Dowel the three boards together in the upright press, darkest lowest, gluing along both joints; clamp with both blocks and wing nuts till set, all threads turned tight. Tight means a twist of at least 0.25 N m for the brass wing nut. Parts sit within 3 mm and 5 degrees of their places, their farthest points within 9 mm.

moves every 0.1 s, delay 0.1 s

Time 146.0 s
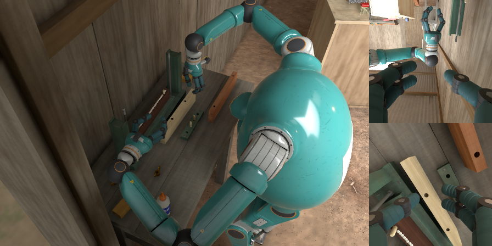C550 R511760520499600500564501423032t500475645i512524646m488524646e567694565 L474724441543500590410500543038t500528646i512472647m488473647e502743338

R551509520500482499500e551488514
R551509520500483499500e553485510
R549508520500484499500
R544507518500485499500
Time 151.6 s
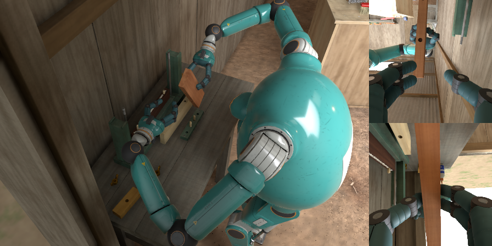C550 R509737500465547419592499460015t500485644i512517646m488517646e599698573 L483725460543500590410500543038t500528646i512472647m488473647e499746347

R482483484482499509500t500534478i500469484
R482483484482499509500
R483483483482499508500
R484484484483500508500
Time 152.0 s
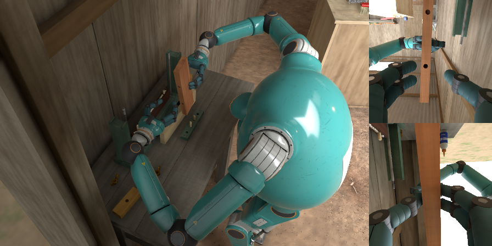C550 R501729493462519410592500461015t500485644i512517646m488517646e595712571 L483725460543500590410500543038t500528646i512472647m488473647e499746347

R487488488487500506500
R492493492492500504500
R497496496496500502500
hold
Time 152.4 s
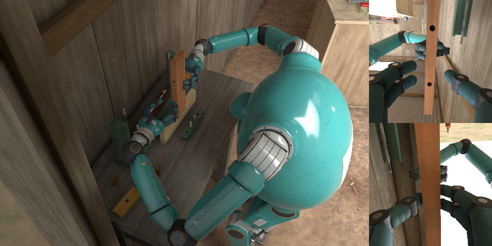C550 R496725488461501408592501461015t500485644i512517646m488517646e590724567 L483725460543500590410500543038t500528646i512472647m488473647e499746347

hold
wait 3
R501500499
hold
hold
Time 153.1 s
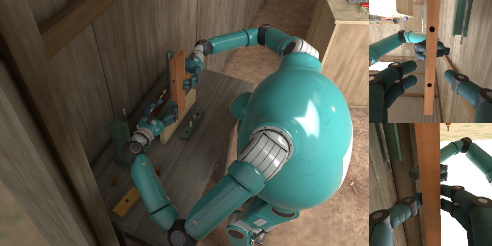C550 R496725488461501408592501461015t500485644i512517646m488517646e589724566 L483725460543500590410500543038t500528646i512472647m488473647e499746347

R500500500
Rt500534479m500468483
L501500502t500499500i500502500m500501500
L504500508
L507500516
L510501522500500499500
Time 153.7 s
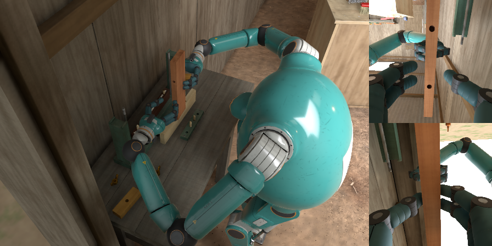C550 R496725488461501408592501461015t500485644i512517646m488517646e590725566 L484725461543500590410500543037t500528646i512474647m488473647e498746348

L512501526
L512500525
R500499500 L510499521500499500500t500495500i500505500m500504500
L508500517i500506500m500505500
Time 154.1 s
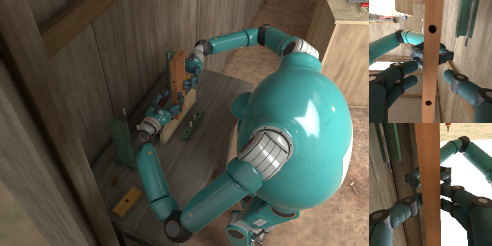C550 R496725488461501408592501461015t500485644i512517646m488517646e590725566 L489725473543500590410501543036t500527646i512474647m488474647e496747355

L507500513t500495500i500506500m500505500
L504500508t500495500i500506500m500505500e500503507
Lt500495500i500506500m500505500
Lt500495500i500506500m500505500
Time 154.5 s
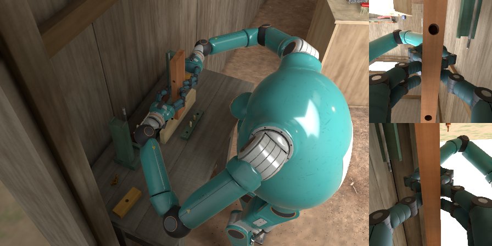C550 R496725488461501408592501461015t500485644i512517646m488517646e590725566 L492725478542500591409501542024t500521646i512481647m488479647e495748359

Lt500497500i500501500m500505500
Lt500499500i500503499m500501500
Lt500484494i500514495m500511496
Lt500470484i500525489m500522490
Lt500462475i500533483m500530484
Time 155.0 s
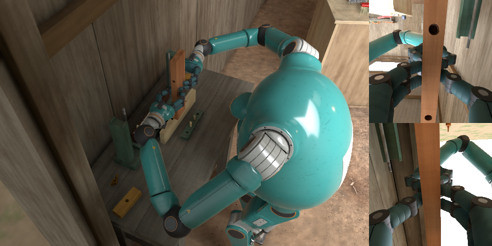C550 R496725488461501408592501461015t500485644i512517646m488517646e590725566 L491725478542500591409501542017t500517646i512483647m488483647e495748359

hold
Li500533482m500531484
hold
Lt500464477
Rt500527486i500476489m500475488
R500500500t500510496i500491497m500491497
R500501500t500499500i500501500m500501500
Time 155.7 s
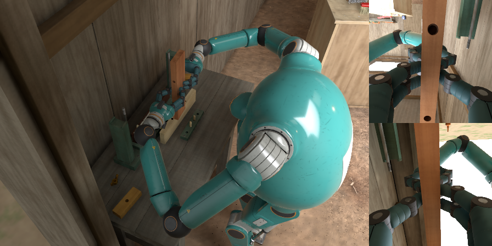C550 R496725488461501408592501461015t500484644i512517646m488517646e589725566 L492725478542500591409501542015t500516645i512484647m488483646e495748359

Rt500498500i500502500m500502500
Rt500498500i500503500m500503500
Rt500497500i500504500m500504500
R501500502t500487500i500512500m500512500
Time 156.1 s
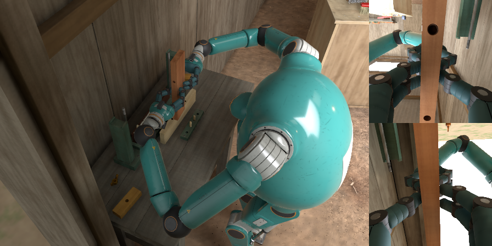C550 R496725488461500408592501461022t500481645i512519646m488520647e589725566 L491725478542500591409501542015t500516645i512484647m488483646e495748359

R505500510t500481500i500518500m500518500
R509500519
R510499524t500491500
R510499523
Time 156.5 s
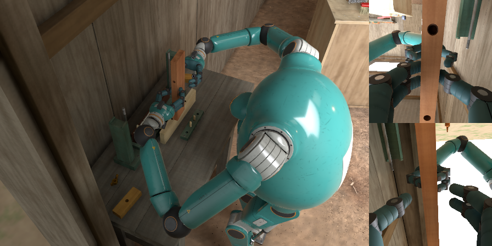C550 R499725493461501408592500461055t500463645i512536646m488536647e593724567 L491725478542500591409501542015t500516645i512484647m488483646e495748359

R506499513
R502500504
hold
hold
R501500502500501496500t500496500i500504500m500504500 L500500500498500501500
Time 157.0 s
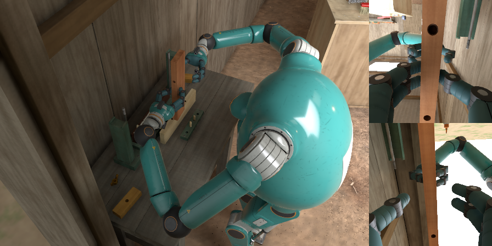C550 R501725498461501408592501461059t500461645i512538646m488538647e597723568 L491725478542500591409501542015t500516645i512484647m488483646e495748359

R502501505500503492500t500487500i500513500m500512500 L499500500495500502500
R504501508500505488500t500480500i500520500m500520500 L497499501490500504500
R506502510500506484500t500479500i500521500m500521500 L496500502485501507500
R507501511500507482500 L494501503483501508500
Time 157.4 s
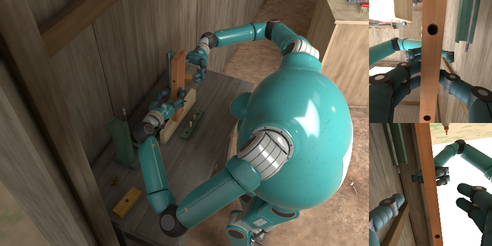C550 R502725500457505410590491457082t500450646i512549647m488549647e599719569 L491725478542509590409501542015t500516645i512484647m488483646e491743358

R507502511500507482500 L492502505483500508500
R506502511500507482500 L490503506483500508500
R506502512500506482500 L489503507482500508500
R506501511500506482500 L489504508482500508500
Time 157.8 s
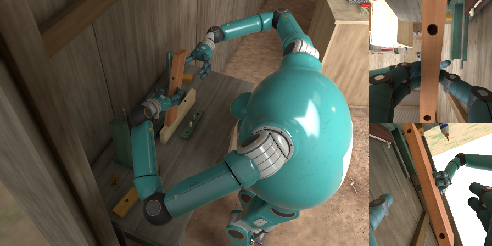C550 R504726505452516414581470449108t500437645i512562647m488562647e605707572 L488727480541533585410501543015t500516645i512484647m488483646e480727360

R506501511500507482500 L489504509483500508500
R506501511501507482500 L488505509483500508500
R506502512501507482500 L488505510483500508500
R506502512500507482500 L487505510483500508500
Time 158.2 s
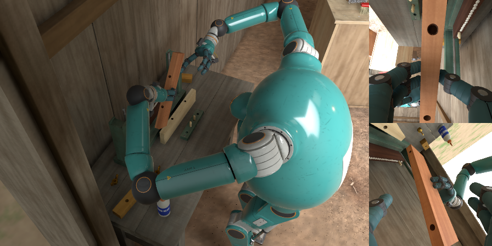C550 R507727510449531420562448441109t500436645i512563647m488563647e608695572 L483730483535562570410502543015t500516645i512484647m488483646e474714370

R506502512500507482500 L487505511482500508500
R506501511500507482500 L487505511482500508500
R506502511500507481500 L488506511483500508500
R506502511500507481500 L488506511483500508500
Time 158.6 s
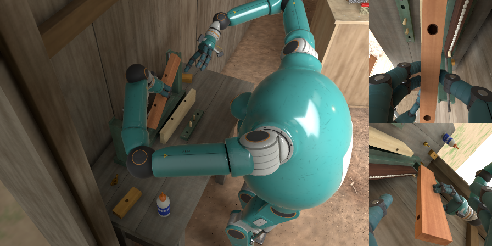C550 R509728515451545425539434436109t500436645i512563647m488563647e610687572 L477734488527582550410503543015t500516645i512484647m488483646e470703385

R505502511500507482500 L487506512483500508500
R505501512500507482500 L487506512483500508500
R506502512500507481500 L488507512482500508500
R506502511500507482500 L488508512482500508500
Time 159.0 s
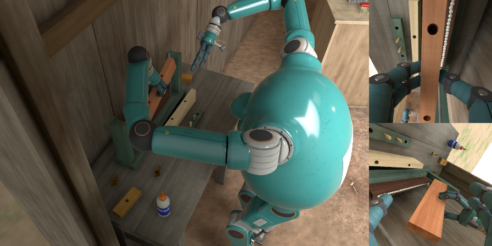C550 R512729521458557430513427433109t500436645i512563647m488563647e609683571 L472737492516595527410503543015t500516645i512484647m488483646e472694402

R505502511500506483500 L488510512483500508500
R504502509501505486500 L489514510485500507500
R502501506501504490500 L491517508488500506500
R501500502500502495500 L495514504
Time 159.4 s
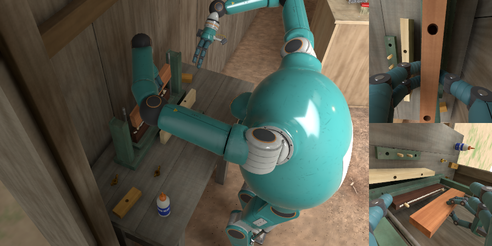C550 R514730525466566433491427433109t500436645i512563647m488563647e607681571 L467741496507600504410504543015t500516645i512484647m488483646e479689421

L499508501498500502500
L500504499
hold
hold
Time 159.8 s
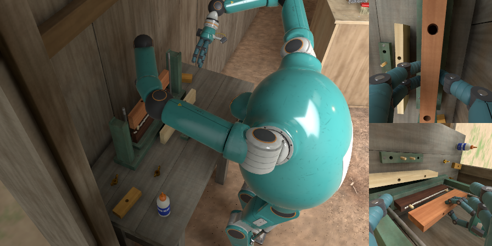C550 R515731526469568434484428433109t500436645i512563647m488563647e607681571 L465747497502600495409504542015t500516645i512484647m488483646e481691426

hold
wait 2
L500498500
L500497500
Lt500465478i500534482
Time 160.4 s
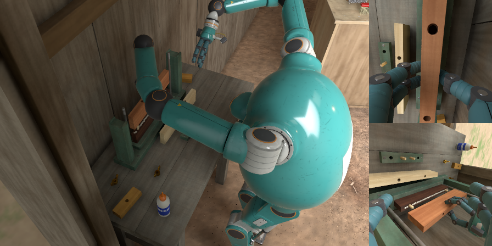C550 R515731526469568434484428433109t500436645i512563647m488563647e607681571 L465747497502600495409504542015t500516645i512484647m488483646e481691426

hold
hold
L500506500
L500513500499500501500
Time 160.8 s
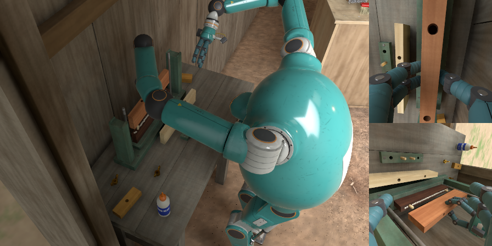C550 R515731526469568434484428433109t500436645i512563647m488563647e607681571 L465747497502600495409504542015t500516645i512484647m488484646e481690426

L500512500
L500506500
L500504500
L500503500
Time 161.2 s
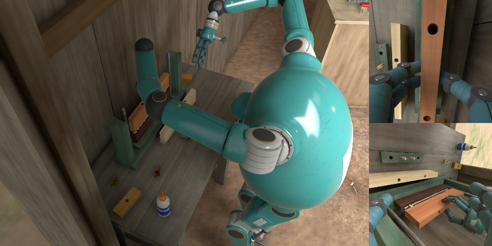C550 R515731526469568434484428433109t500436645i512563647m488563647e607681571 L465751497501600494409503542015t500516645i512484647m488484646e482693426

L499502500
L499502500
L500503499
L501502498
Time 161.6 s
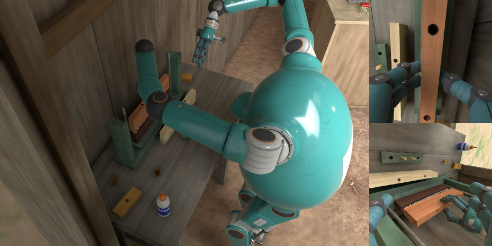C550 R515731526469568434484428433109t500436645i512563647m488563647e607681571 L465753497501600494409503542015t500516645i512484647m488483646e482693427

L500502498
L499502499
hold
hold
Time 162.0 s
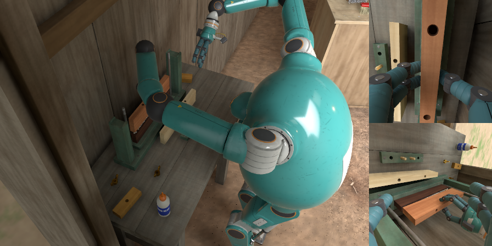C550 R515731526469568434484428433109t500436645i512563647m488563647e607681571 L465753497501600494409503542015t500516645i512484647m488483646e482694426

hold
L500501501500499500500
L502501503
L503500505
L503498506
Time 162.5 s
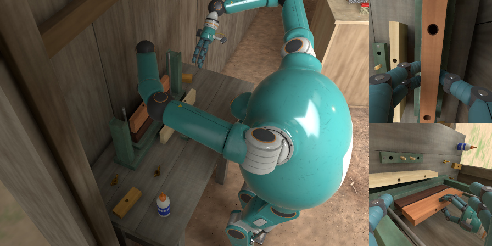C550 R514731526469568434484428433109t500436645i512563647m488563647e607681571 L466754498501600494409503541015t500516645i512484647m488483646e482694427

L502498506501501500500
hold
L500499502501501500500
L499499498
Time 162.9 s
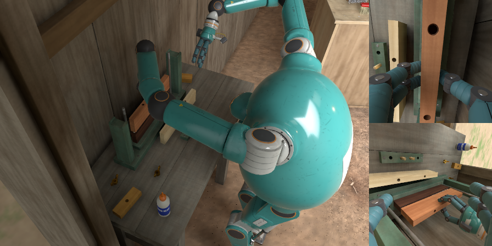C550 R514731526469568434484428433109t500436645i512563647m488563647e607681571 L466754498500600493409503542015t500516645i512484647m488483646e483694429

L498499495
L498498494
L499498495
L500499498500499500500
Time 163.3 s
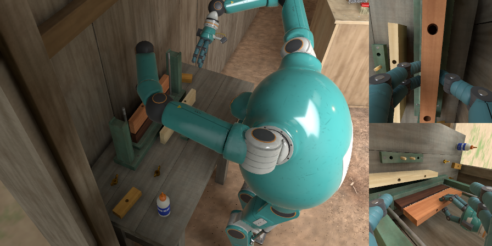C550 R515731526469568434484428433109t500436645i512563647m488563647e607681571 L465754497500600494410503542015t500516645i512484647m488484646e481694426

L501499501
L501499503
hold
hold
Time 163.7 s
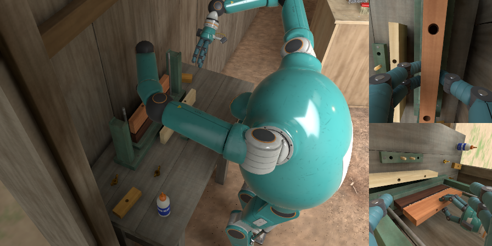C550 R515731526469568434484428433109t500436645i512563647m488563647e607681571 L465754497501600494409503542015t500516645i512484647m488483646e482694426

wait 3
L500501501
L500504500
L500505500
L500505500
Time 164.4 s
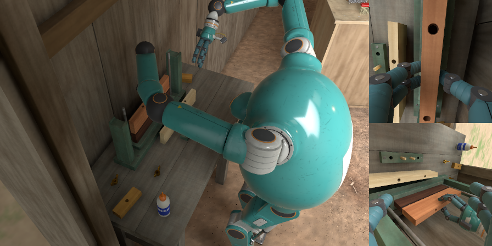C550 R515731526469568434484428433109t500436645i512563647m488563647e607681571 L465755497501600494409503542015t500516645i512484647m488483646e482694427

L500504500t500465479i500534481m500532483
L500505500
L500504500
L500506500
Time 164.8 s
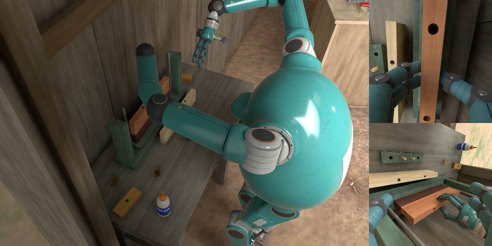C550 R515731526469568434484428433109t500436645i512563647m488563647e607681571 L465757497500600494409503542015t500516645i512484647m488484646e482695427

L500508500
L500510500500500499500
hold
L500500500500500500500t500464476i500532483m500530485
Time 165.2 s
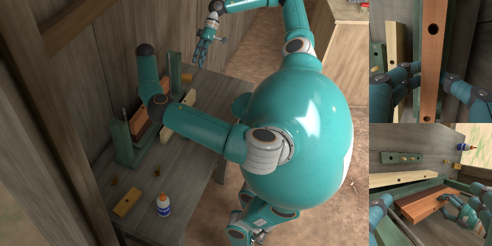C550 R515731526469568434484428433109t500436645i512563647m488563647e607681571 L465757497501600495409503542015t500516645i512484647m488484646e482696427

hold
hold
L500501500
hold
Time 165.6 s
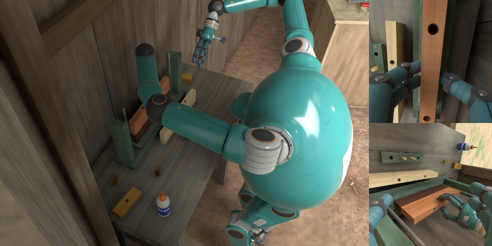C550 R515731526469568434484428433109t500436645i512563647m488563647e607681571 L465757497501600495409503542015t500516645i512484647m488483646e482696426

hold
L500502500t500476488i500521491m500519492
Lt500496498i500504499m500504499
Lt500501500i500499500m500499500
Lt500502500i500498500m500498500
Lt500503500i500497500m500497500
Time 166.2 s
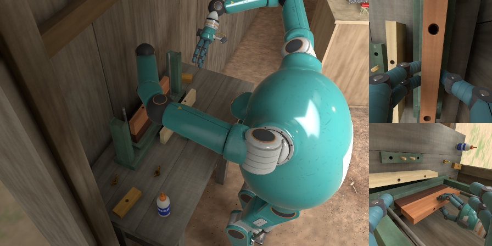C550 R515731526469568434484428433109t500436645i512563647m488563647e607681571 L465757497501600495409503542019t500518645i512482647m488482647e482696426

L500500500t500506500i500493500m500494500
R500500500 L500491500t500515500i500485499m500486500
L500481500t500518500i500482499m500483500
L500477500i500487500
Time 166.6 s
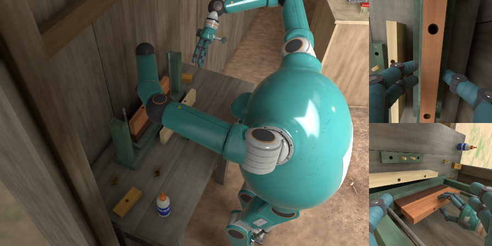C550 R515731526469568434484428433109t500436645i512563647m488563647e607681571 L465755497501600495409503542039t500528645i512472647m488472647e482695426

L500479500i500493500
L500487500
hold
hold
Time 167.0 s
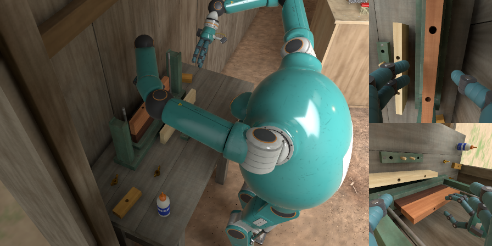C550 R515731526469568434484428433109t500436645i512563647m488563647e607681571 L465747497500600495409503542058t500538645i512462647m488463646e482690426

hold
hold
hold
L500502500
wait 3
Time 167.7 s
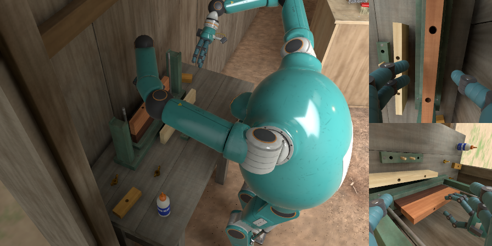C550 R515731526469568434484428433109t500436645i512563647m488563647e607681571 L465748497501600495409503542059t500538645i512462647m488463646e482691426

L501490486505499498500
L503480472510498497500
L502473460514497496500
L504470454516496495500
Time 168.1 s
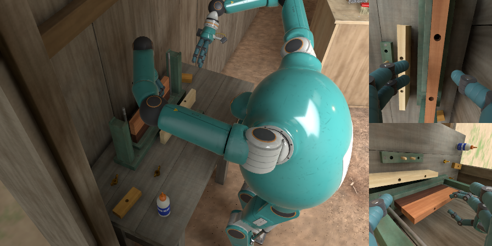C550 R515731526469568434484428433109t500436645i512563647m488563647e607681571 L465745494502600500409502541059t500538645i512462647m488463646e476690416

L505469451517496494500
L506472450517496494500
L506482448517497495500
L507492445517497495500
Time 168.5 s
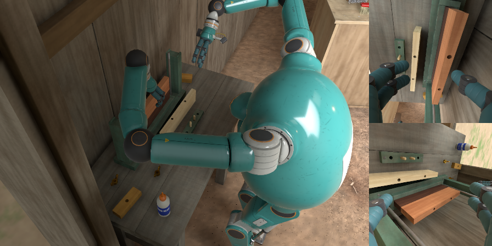C550 R515731526469568434484428433109t500436645i512563647m488563647e607681571 L467731472509596527406498535059t500539645i512462647m488463646e470690382

L509504445516497495500
L510513447514497495500
L510519449512497495500
L510521449512498496500
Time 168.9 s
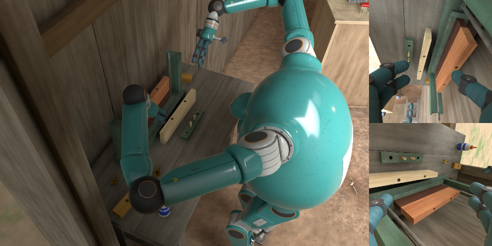C550 R515731526469568434484428433109t500436645i512563647m488563647e607681571 L471731450513586550404497529059t500539645i512462647m488463646e479694347

L511522449513498496500
L511522449513498496500
L510521452511498496500e547460466
L508519456510498496500
